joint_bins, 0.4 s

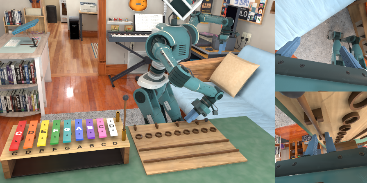R joints 75 48 -108 105 -96 107 -163, 304 -315 42, -49 -48 -73, 70 -71 1, 22. L joints 29 112 -16 128 114 -90 29, 282 387 294, 0 0 -100, 0 -100 0, 110. Torso joints 392. Base. Camera 605 -1454 704, -44 80 -41, 86 51 6

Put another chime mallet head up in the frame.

133 129 115 128 128 118 127 50 128 128 128 128 128 128 128 255 128 128 128 128
